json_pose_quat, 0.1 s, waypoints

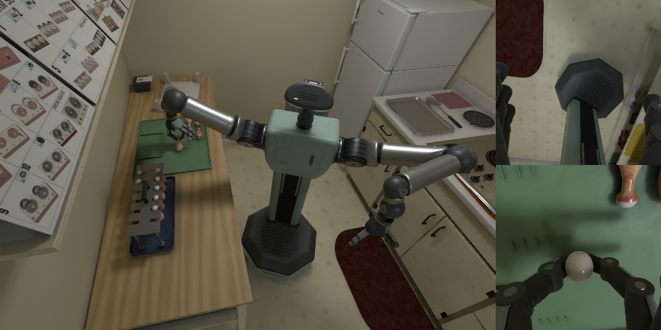R -71 -699 75, -2 3 -100, -41 91 4, 8, tips 0 -14 144, 23 90 139, 0 12 147, -23 90 139. L 354 340 132, 0 1 -100, 48 -88 -1, 126, tips 0 76 145, 23 -74 147, 0 -74 147, -23 -74 147. Base. Camera 953 -29 1106, -66 -16 -74, -24 97 1
{"right": {"position": [-0.071, -0.699, 0.075], "rotation": [0.006, 0.208, -0.978, -0.019], "gripper": 0.008, "thumb": [0.000, -0.014, 0.144], "index": [0.023, 0.090, 0.139], "middle": [0.000, 0.012, 0.147], "ring": [-0.023, 0.090, 0.139]}, "left": {"position": [0.354, 0.340, 0.132], "rotation": [0.003, -0.969, -0.249, 0.001], "gripper": 0.126, "thumb": [0.000, 0.076, 0.145], "index": [0.023, -0.074, 0.147], "middle": [0.000, -0.074, 0.147], "ring": [-0.023, -0.074, 0.147]}, "base": [0.000, 0.000, 0.000]}

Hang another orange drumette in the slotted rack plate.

{"right": {"position": [-0.046, -0.687, 0.085], "rotation": [0.059, 0.209, -0.976, -0.009], "gripper": 0.000, "thumb": [0.000, -0.010, 0.143], "index": [0.023, 0.089, 0.140], "middle": [0.000, 0.007, 0.145], "ring": [-0.023, 0.090, 0.138]}, "left": {"position": [0.355, 0.340, 0.131], "rotation": [0.003, -0.970, -0.243, 0.001]}, "base": [-0.001, -0.001, 0.001]}
